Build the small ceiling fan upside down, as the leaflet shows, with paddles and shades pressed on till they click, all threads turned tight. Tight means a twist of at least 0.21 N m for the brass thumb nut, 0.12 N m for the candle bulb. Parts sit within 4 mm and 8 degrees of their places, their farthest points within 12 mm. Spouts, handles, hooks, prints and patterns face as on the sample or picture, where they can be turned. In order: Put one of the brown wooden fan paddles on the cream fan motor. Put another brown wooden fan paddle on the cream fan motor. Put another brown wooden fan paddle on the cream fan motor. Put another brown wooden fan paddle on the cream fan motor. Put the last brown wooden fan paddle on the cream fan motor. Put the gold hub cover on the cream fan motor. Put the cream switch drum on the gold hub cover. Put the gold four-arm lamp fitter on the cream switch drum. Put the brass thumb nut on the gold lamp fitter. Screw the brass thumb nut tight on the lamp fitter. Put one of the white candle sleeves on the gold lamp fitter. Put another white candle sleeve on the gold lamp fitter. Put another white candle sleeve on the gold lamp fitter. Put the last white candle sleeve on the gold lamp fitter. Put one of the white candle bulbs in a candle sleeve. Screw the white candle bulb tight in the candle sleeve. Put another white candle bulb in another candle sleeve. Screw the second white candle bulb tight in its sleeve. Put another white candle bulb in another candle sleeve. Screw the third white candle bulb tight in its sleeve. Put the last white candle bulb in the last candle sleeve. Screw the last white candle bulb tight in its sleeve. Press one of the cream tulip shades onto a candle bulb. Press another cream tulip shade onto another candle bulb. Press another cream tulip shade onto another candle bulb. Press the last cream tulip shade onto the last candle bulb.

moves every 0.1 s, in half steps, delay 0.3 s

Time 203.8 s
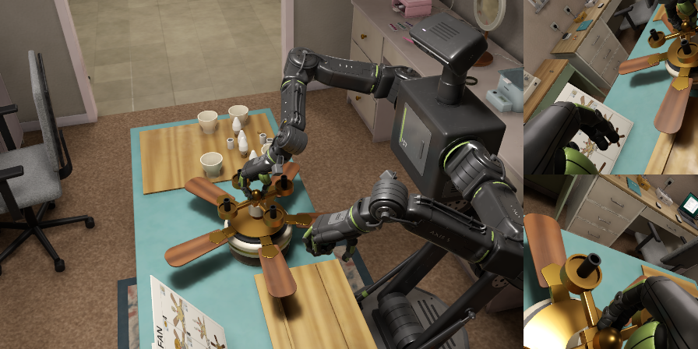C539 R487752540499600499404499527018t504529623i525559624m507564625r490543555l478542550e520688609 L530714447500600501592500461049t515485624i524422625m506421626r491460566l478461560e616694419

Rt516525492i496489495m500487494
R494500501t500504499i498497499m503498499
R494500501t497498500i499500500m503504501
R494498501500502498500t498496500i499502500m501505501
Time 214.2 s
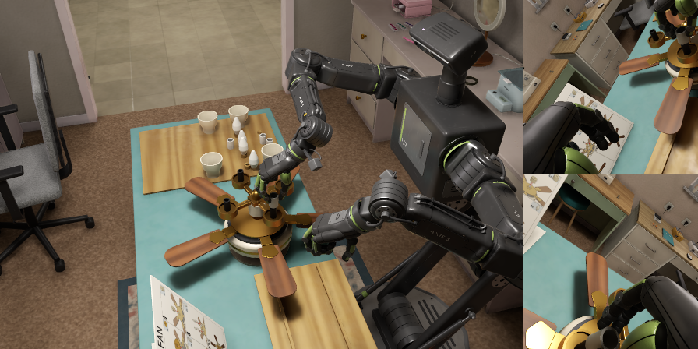C539 R500737520493600499401493490019t515528624i524561626m506563625r490543556l478542551e521684600 L530714447500600501592500461049t515485624i524422625m506421626r491460566l478461560e616694419

R498510502
R494508501500500500500
R492506499500500498500
R492506499501500494500
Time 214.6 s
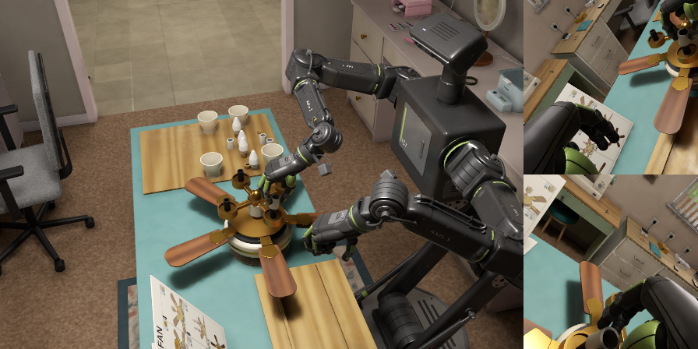C539 R501739520482598498402482490019t515528624i524561626m506563625r490543556l478542551e521684599 L530714447500600501592500461049t515485624i524422625m506421626r491460566l478461560e616694419

R492506499501500488500
R490506501502500484500
R490506501502500482500
R490508501502500482500e502494502
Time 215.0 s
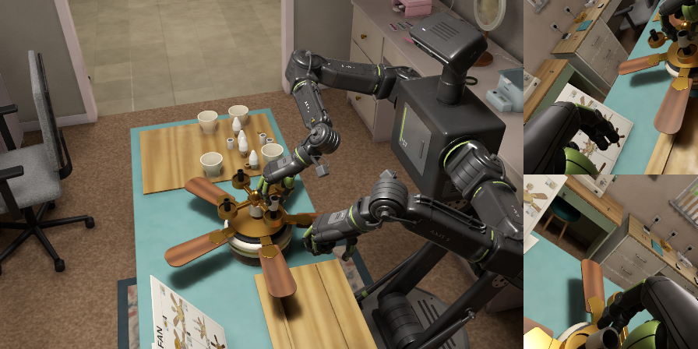C539 R500739520485599499402485490019t515528624i524561626m506563625r490543556l478542551e521685599 L530714447500600501592500461049t515485624i524422625m506421626r491460566l478461560e616694419

R492506501500500486500
hold
R496502502500500498500
hold
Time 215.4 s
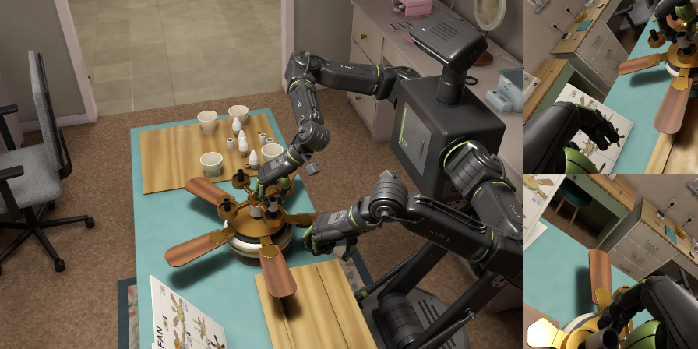C539 R499740520498600500401498490019t515528624i524561626m506563625r490543556l478542551e520686599 L530714447500600501592500461049t515485624i524422625m506421626r491460566l478461560e616694419

hold
R498518500
R498532500
R496534500
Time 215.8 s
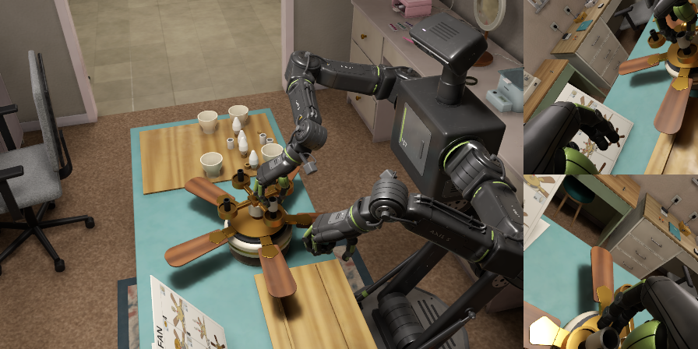C539 R499740520499600500401499490019t515528624i524561626m506563625r490543556l478542551e520686599 L530714447500600501592500461049t515485624i524422625m506421626r491460566l478461560e616694419

R496526502
R498520502
R498514502
R496508500
